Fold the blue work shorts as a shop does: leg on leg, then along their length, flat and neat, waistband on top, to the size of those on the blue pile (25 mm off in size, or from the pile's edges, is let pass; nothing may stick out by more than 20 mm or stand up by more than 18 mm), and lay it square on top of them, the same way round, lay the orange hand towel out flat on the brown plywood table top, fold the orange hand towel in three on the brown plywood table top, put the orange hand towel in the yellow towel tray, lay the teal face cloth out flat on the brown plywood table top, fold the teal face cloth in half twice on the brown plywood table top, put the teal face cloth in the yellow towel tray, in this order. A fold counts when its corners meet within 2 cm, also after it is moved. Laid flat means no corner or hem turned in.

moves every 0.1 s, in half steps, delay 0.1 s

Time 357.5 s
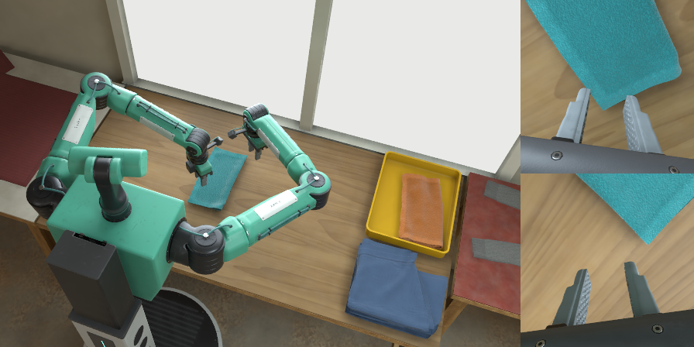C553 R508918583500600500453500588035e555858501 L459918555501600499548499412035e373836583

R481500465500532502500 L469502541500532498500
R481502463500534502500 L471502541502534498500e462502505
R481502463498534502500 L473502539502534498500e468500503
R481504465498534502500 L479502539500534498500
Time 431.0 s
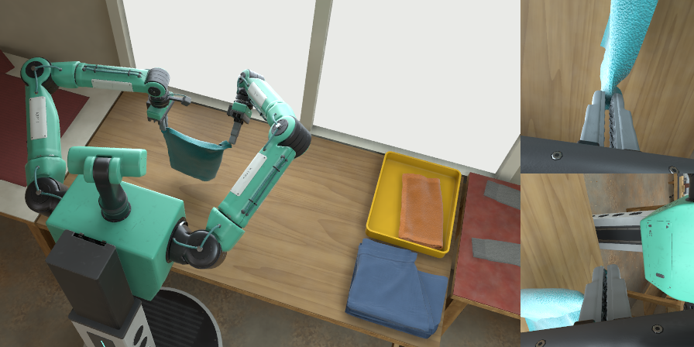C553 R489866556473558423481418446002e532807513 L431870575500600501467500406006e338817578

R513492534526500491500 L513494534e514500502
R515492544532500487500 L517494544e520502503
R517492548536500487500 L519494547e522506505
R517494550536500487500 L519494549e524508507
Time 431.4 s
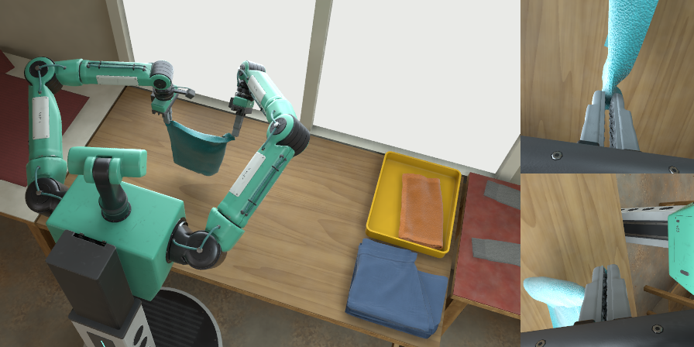C553 R492865565478575437475433430002e530803511 L434869584500600500467500406006e341817579

R519496551536498487500 L519496551e526510507
R520496555536498487500 L522498553500500498500e528506505
R520500559536500487500 L522498559
R522502561536500487500 L524498563
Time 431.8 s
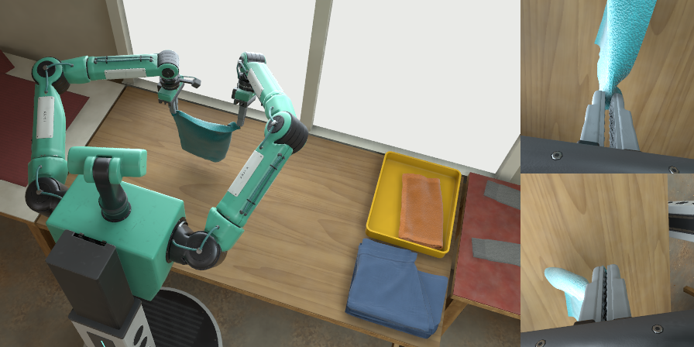C553 R496864577486590458470456415002e529800510 L438868597500600500467500406006e347818580

R526502569536500487500e498510508 L526500571
R530502575538500487500e502518512 L528502577
R528504573536500487500e498514510 L526504575
R524504561534500487500 L524506563
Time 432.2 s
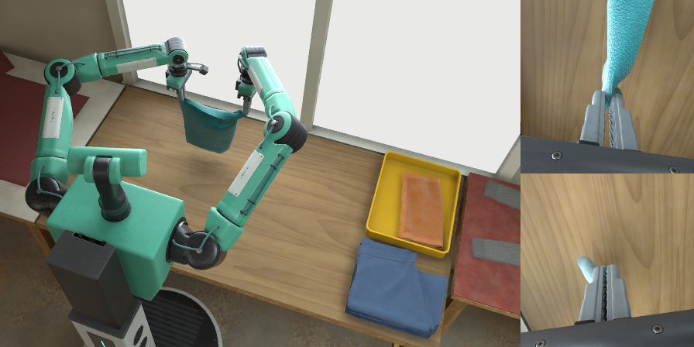C553 R502865593494598483468482407002e529801512 L444869613500600499467500406006e356821581

R513506540532500489500e510506496 L515510538
R504514514528502491500e526510485 L504518512504500500500
R494534484520502493500e533512479 L493538482508500498500
R487554460512500496500e533510477 L485556460510500496500
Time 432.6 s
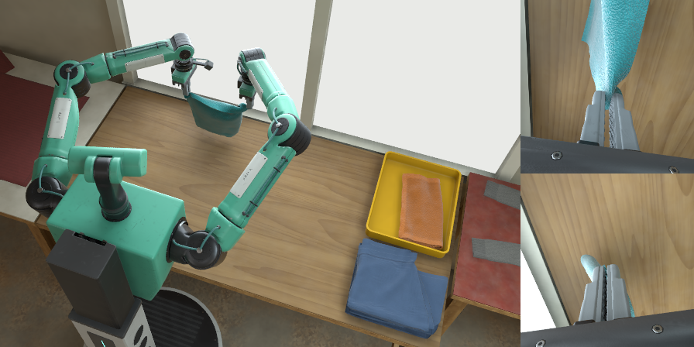C553 R504869597501600502467502406002e533802508 L446874617501600502467502406006e358823582

R481560453506500498500 L481560453
R481556451504500498500 L481554453504500498500
R483552450 L481550453e474516503
R483548448 L483548450502500500500e480514503
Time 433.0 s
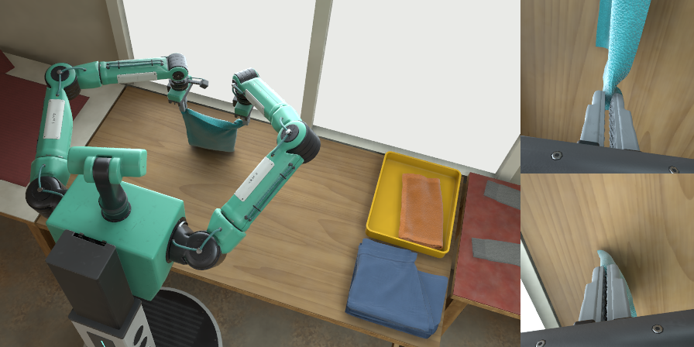C553 R500882587502600506467506406002e539803503 L442887607502600506467506406006e350827583

R480546447502500500500e526522487 L483544450e480514503
R480544447e530528487 L481544449502500500500
R480546447502500500500e522522489 L481542449
R478546445 L481542449502500498500
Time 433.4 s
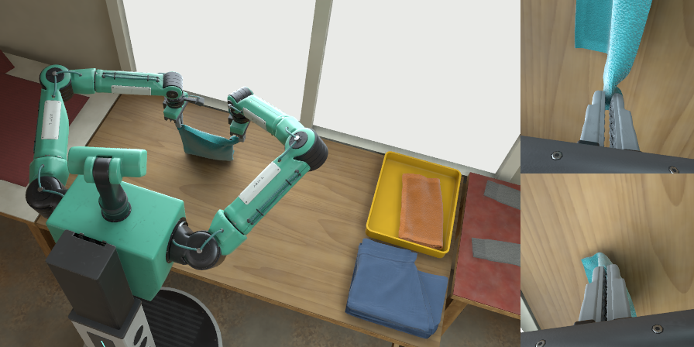C553 R496892576502600507467508406002e544806499 L438896597502600507467508406006e345830583

R478546445502500498500e516518494 L481544449
R480546447e524536495 L481544449
R481546449e522536497 L483544450
R482550446e514526500 L481544451
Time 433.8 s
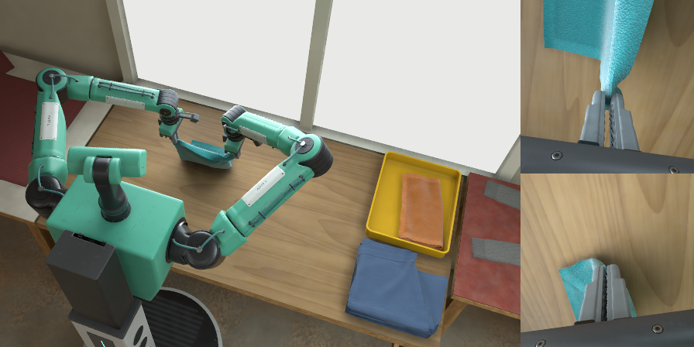C553 R492902565503600508467509406002e549811497 L435906586503600508467509406006e342833583

R480548447 L481544451
R478548447498500500500e514532502 L481544451
R479548449e518546503 L481544451498500502500
R481548449 L483544450
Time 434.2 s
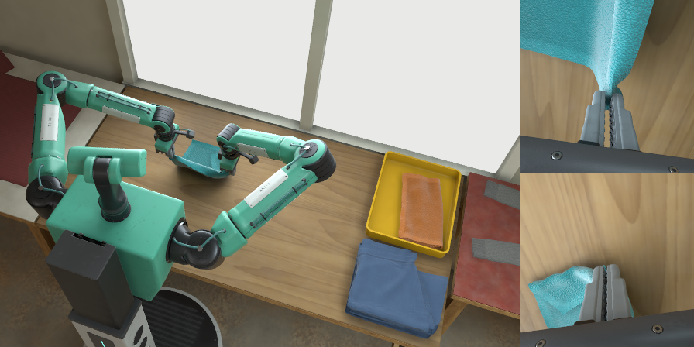C553 R488913554503600507467508406002e552817497 L431916576503600508467508406006e341838584

R482546446 L483542450
R480546447498500502500 L481542451498500500500
R478548445496500502500e514550504 L481540451496500500500
R478546447496500502500e518558501 L483540450494500500500
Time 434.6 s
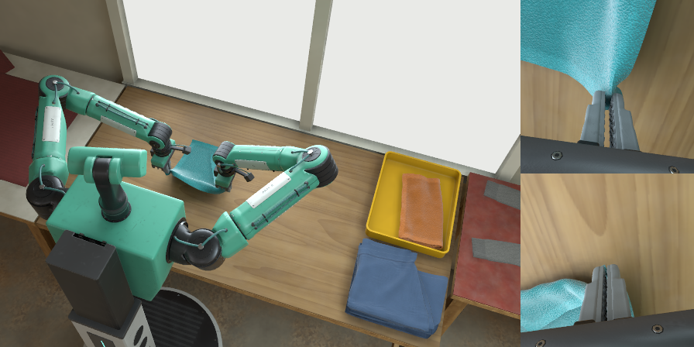C553 R484924543502600506467506406002e554825498 L427925566502600506467506406006e340843584

R480546445494500502500 L483540448494500502500
R480542445494500502500 L481536451494500502500
R483536450494500502500 L483532456494500502500e506516502
R485528462 L487524466494500502500e506512502
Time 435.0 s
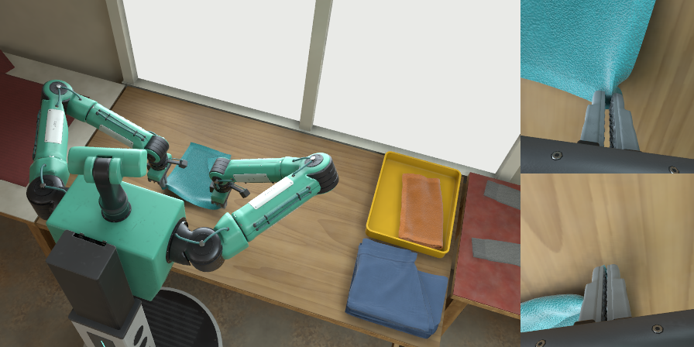C553 R481933532500600502467502406002e555833499 L424934556501600501467502405006e341848584

R489520474498500500500 L491516476
R494510484498500500500e504522500 L494508486
R498504492 L496502492
R500500496
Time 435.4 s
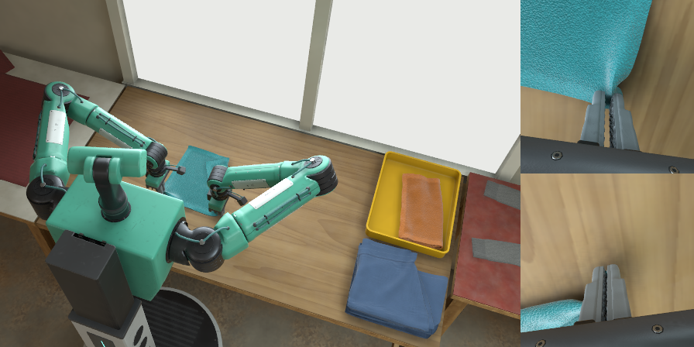C553 R479936529500600500467500406002e556837499 L423936552500600500467500405006e342850585

L500498498
hold
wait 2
R498498496500500500510
R500498494500500500518
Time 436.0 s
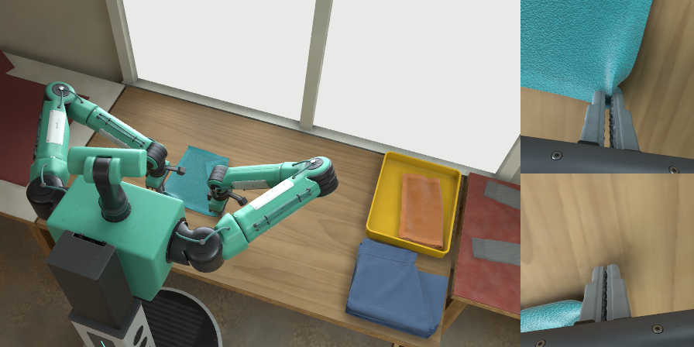C553 R479936528500600500467500406004e556837499 L423936552500600500467500406006e342850585

R502498492
R504494492500502500511
R504472496500504500500
R504450502500506500503
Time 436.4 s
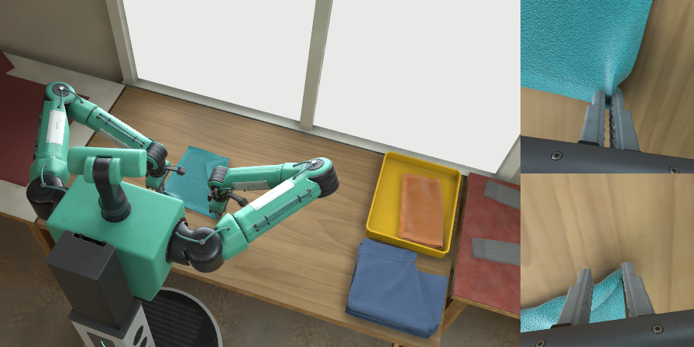C553 R480935527500600500466500406031e557836497 L423936552500600500467500406006e342850585

R504444510500510498500
R503452522500518498500
R499470544500526500500
R492484564500530500500e479490531
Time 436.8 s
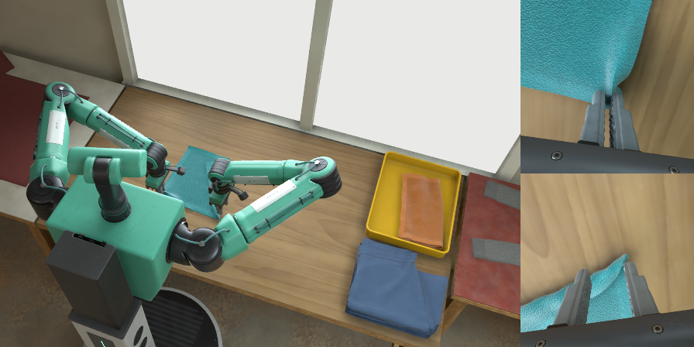C553 R481925531500600500457500410034e557831496 L423936552500600500467500406006e342850585

R484492580500532500500e467494547
R479492589500534500500e460500555
R477494591500534500500e460506555
R479496589502532500503e458506553
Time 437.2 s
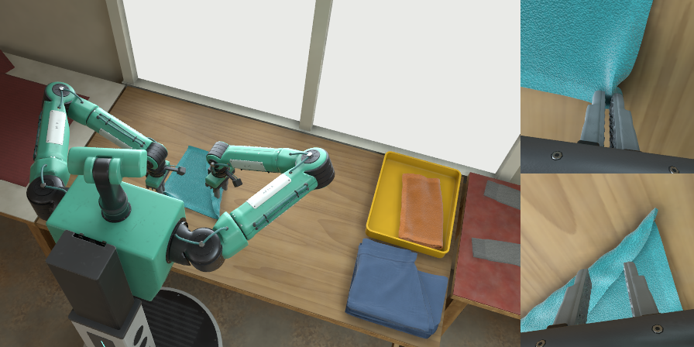C553 R477923548500600499436499423034e549830506 L423936553500600500467500405006e342850585

R478498581502532500500
R480500571502534500500
R480502565502534498500
R482506561500534498500
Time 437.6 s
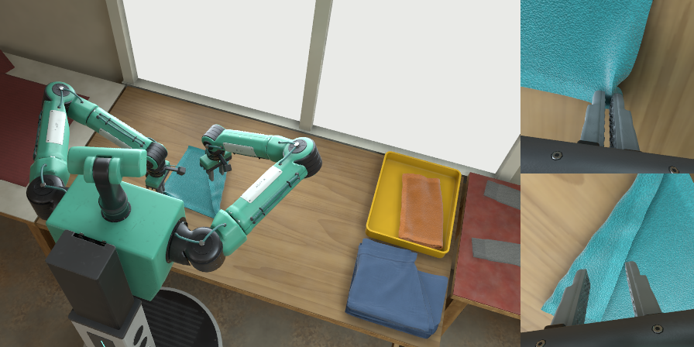C553 R473923565500600500419500441037e541831515 L423936552500600500467500406006e342850585

R480512557500532500500
R479514553502532500500
R479516551502532500500
R479518547502532500500
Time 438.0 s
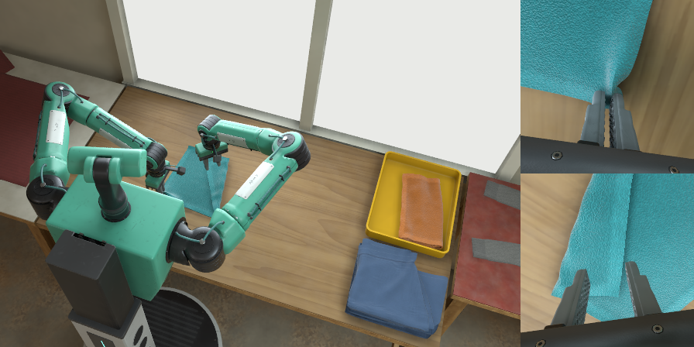C553 R468926578500600499407500462037e533835523 L423936552500600500467500406006e342850585

R481518539502528500500
R485514528500522500500
R491510518500514500500
R494504510502508500500
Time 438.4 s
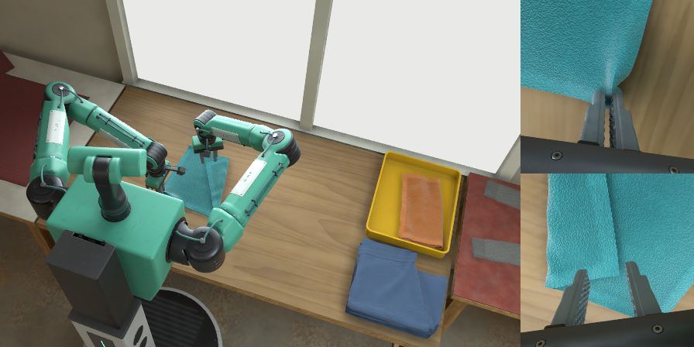C553 R465930586500600499402500480037e527838527 L423936553500600500467500406006e342850585

R498502502502504500500
R500500498
hold
hold
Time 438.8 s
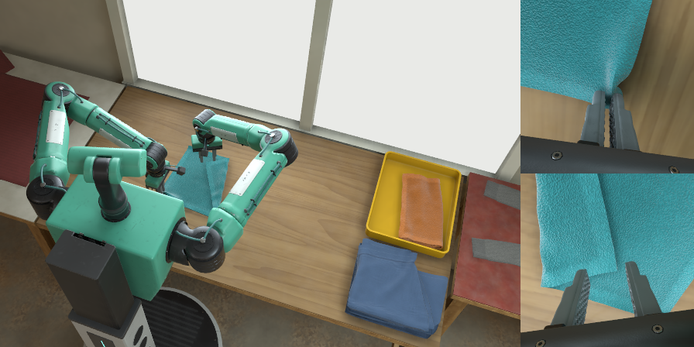C553 R464930587500600500401500483037e527839528 L423936552500600500467500406006e342850585

R502500498
R502506498
R504514496
R504522496
R504526498
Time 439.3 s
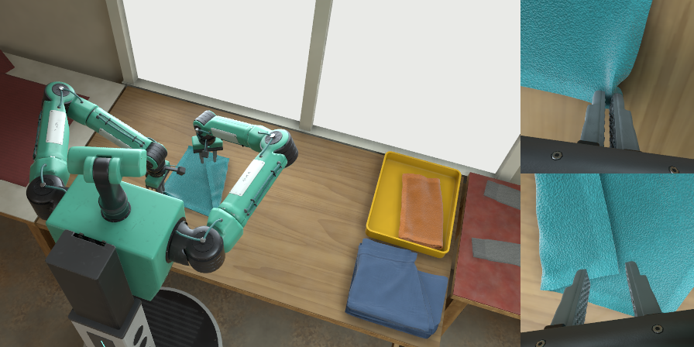C553 R465933586500600500401500483037e527840528 L423936552500600500467500406006e342850585

R502524498
R500516498
R500510498
hold
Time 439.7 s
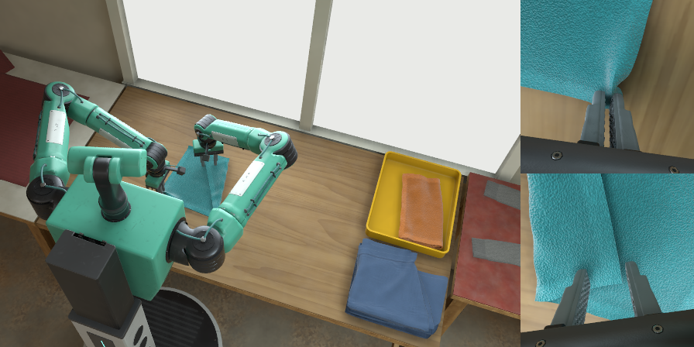C553 R465938586500600500401500483037e527843528 L423936552500600500467500405006e342850585

hold
R500498498
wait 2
R500500498
R500502498
R500502498
